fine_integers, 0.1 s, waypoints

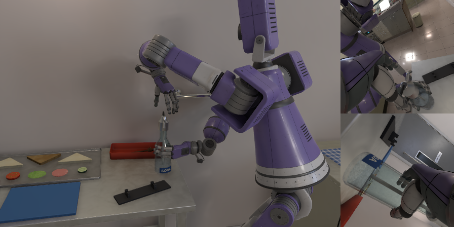R 443 123 893, 98 20 -2, -20 98 3, 64, tips 7 9 123, 18 89 125, 2 89 125, -14 85 122. L 431 124 1101, 0 1 -100, 98 -21 0, 96, tips 15 9 124, 21 -101 126, 4 -105 125, -13 -105 122. Base. Camera -361 1037 1522, 60 -72 -35, -77 -64 2
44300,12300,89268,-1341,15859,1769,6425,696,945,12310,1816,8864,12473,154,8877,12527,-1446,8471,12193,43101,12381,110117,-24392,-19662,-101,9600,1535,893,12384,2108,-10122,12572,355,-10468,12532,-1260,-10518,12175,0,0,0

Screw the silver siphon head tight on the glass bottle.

44041,12124,87704,-1537,16052,1480,5037,1785,5634,11089,1982,6130,12265,412,7425,12319,-1237,7714,12137,43202,12475,108163,-24509,-19534,-71,8212,1528,227,12455,2108,-9516,12568,353,-9572,12543,-1265,-9620,12169,49,-49,7
